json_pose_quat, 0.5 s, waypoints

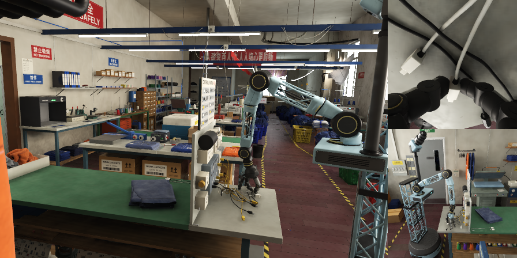R 546 -60 31, -20 -21 -96, 90 -42 -9, 8, tips 0 -14 175, 30 110 169, 0 17 177, -30 108 170. Base. Camera 7 1655 702, 50 -85 -15, -86 -51 3
{"arm": {"position": [0.546, -0.060, 0.031], "rotation": [0.035, 0.831, 0.537, -0.142], "gripper": 0.008, "thumb": [0.000, -0.014, 0.175], "index": [0.030, 0.110, 0.169], "middle": [0.000, 0.017, 0.177], "ring": [-0.030, 0.108, 0.170]}, "base": [0.000, 0.000, 0.000]}

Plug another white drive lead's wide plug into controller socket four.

{"arm": {"position": [0.527, -0.071, 0.026], "rotation": [0.046, 0.843, 0.519, -0.136], "gripper": 0.000, "thumb": [0.000, 0.001, 0.168], "index": [0.030, 0.098, 0.175], "middle": [0.000, -0.009, 0.166]}}
